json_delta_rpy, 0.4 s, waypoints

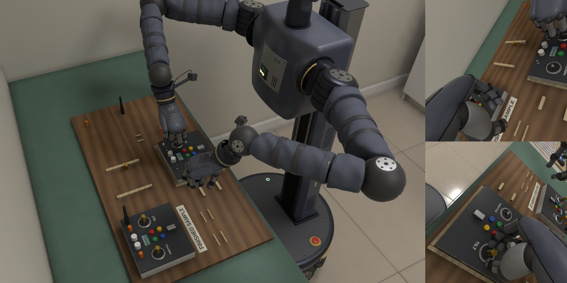R 425 -55 73, 0 -21 -98, -1 98 -21, 17, tips 15 31 125, 24 63 126, 6 63 125, -10 40 66, -21 39 60. L 456 214 139, 1 0 -100, -81 59 0, 23, tips 15 -28 125, 23 -66 126, 7 -66 125, -10 -40 66, -22 -39 60. Base. Camera 764 894 1018, -32 -64 -69, -90 44 1

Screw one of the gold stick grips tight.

{"right": {"position": {"x": -0.3, "y": 0.5, "z": 0.0}, "rotation": {"roll": -5.5, "pitch": -0.1, "yaw": 48.1}, "thumb": {"thumb_x": 0.1, "thumb_y": -0.2, "thumb_z": 0.0}, "index": {"index_x": -0.1, "index_y": 0.0, "index_z": 0.0}, "middle": {"middle_x": 0.0, "middle_y": 0.4, "middle_z": 0.2}, "ring": {"ring_x": -0.1, "ring_y": 0.0, "ring_z": -0.4}, "little": {"little_x": 0.3, "little_y": -0.1, "little_z": 0.1}}, "left": {"position": {"x": 0.1, "y": 0.0, "z": -0.4}, "grip": 0.23, "thumb": {"thumb_x": 0.0, "thumb_y": -0.1, "thumb_z": 0.0}, "index": {"index_x": 0.0, "index_y": -0.7, "index_z": 0.1}, "middle": {"middle_x": -0.1, "middle_y": -0.9, "middle_z": 0.0}, "ring": {"ring_x": -0.1, "ring_y": 0.0, "ring_z": -0.6}, "little": {"little_x": 0.2, "little_y": 0.0, "little_z": 0.1}}}
